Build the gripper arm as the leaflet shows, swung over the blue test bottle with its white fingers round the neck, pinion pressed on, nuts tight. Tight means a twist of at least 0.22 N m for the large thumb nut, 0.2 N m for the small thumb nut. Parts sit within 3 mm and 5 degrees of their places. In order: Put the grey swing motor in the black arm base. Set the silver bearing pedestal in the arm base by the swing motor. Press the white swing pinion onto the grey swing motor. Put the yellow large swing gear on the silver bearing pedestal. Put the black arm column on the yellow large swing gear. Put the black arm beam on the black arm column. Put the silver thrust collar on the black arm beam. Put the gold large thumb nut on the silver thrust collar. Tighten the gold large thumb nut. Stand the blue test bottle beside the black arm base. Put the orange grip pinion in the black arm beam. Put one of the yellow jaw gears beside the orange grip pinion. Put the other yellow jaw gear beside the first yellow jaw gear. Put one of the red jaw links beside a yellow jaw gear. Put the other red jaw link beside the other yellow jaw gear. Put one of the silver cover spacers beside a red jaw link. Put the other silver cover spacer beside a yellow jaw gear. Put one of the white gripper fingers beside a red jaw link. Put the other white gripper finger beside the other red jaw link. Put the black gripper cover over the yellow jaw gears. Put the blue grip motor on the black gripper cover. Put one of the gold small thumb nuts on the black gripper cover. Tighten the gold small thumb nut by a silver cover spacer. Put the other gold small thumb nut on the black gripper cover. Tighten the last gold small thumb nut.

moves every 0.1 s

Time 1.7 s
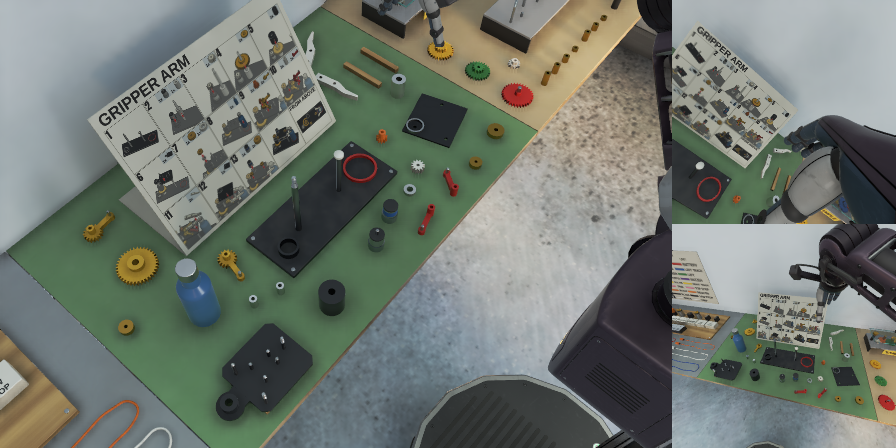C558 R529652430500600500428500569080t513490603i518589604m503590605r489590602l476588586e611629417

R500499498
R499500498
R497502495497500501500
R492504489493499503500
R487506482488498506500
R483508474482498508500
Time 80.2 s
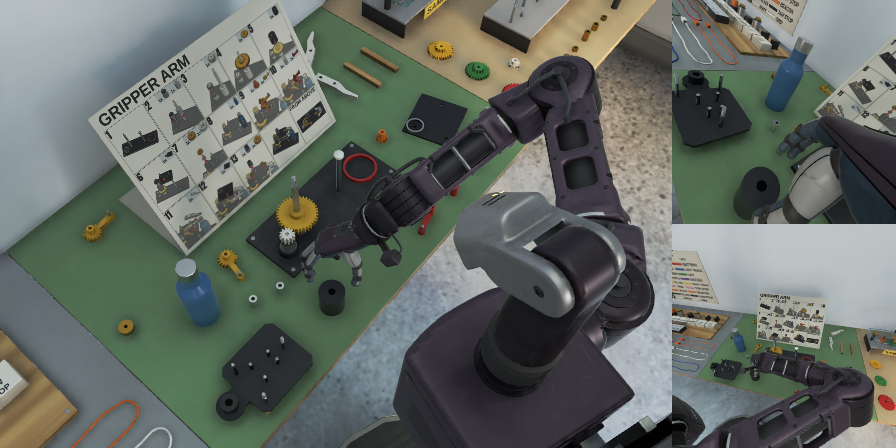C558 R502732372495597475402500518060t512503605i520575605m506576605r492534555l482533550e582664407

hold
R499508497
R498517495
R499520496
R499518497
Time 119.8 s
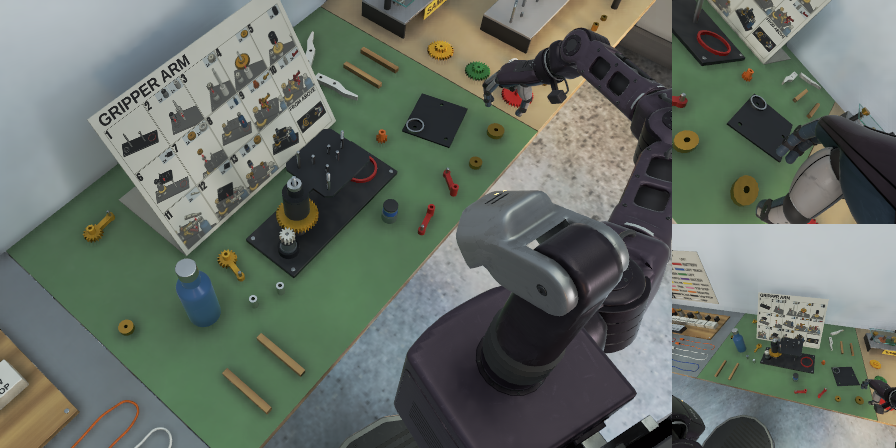C558 R585735466499600500413500550047t513510604i520569605m505569605r491534556l482533550e620675394

R499521499
R499511499
hold
hold
hold
hold
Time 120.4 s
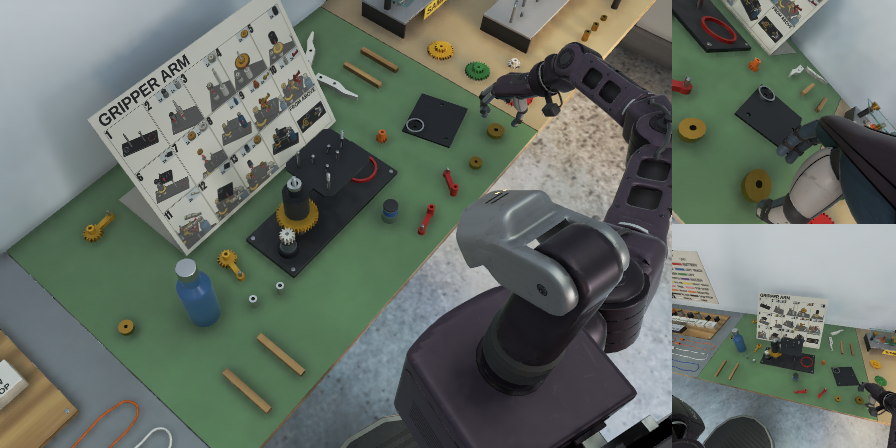C558 R585741466500600500413500550047t513510604i520569605m505569605r491534556l482533550e618677394

R500507499
R499516498
R499519498
R499516499
R500513499
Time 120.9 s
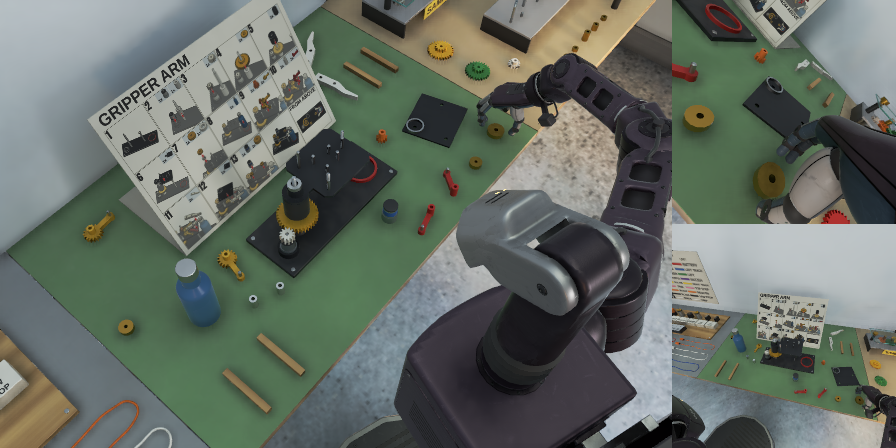C558 R585748466499600500413500550047t513510604i520569605m505569605r491534556l482533550e616681395

R500509499
R499505499
hold
hold
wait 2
Rt500505500i500495500m500495500
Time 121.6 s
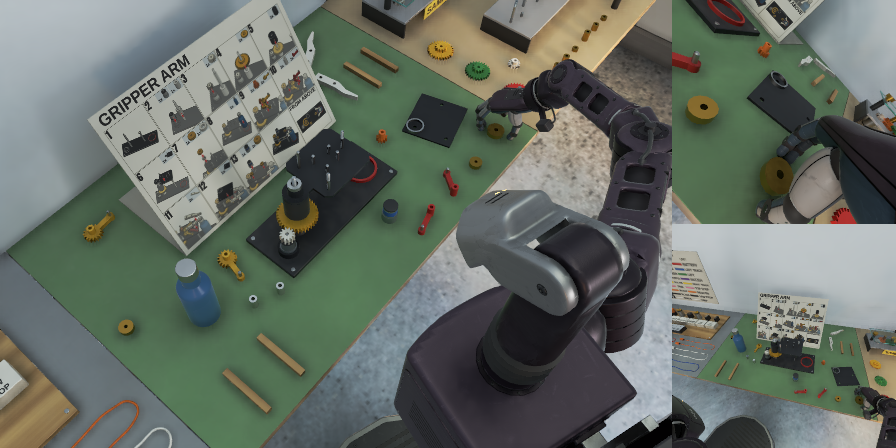C558 R585751466500600500414500550046t513510604i520569605m505569605r491534556l482533550e615683395

hold
Rt500505500i500495500m500495500
Rt500504500i500495500m500495500
Rt500504500i500495500m500495500
Rt500504500i500495500m500495500
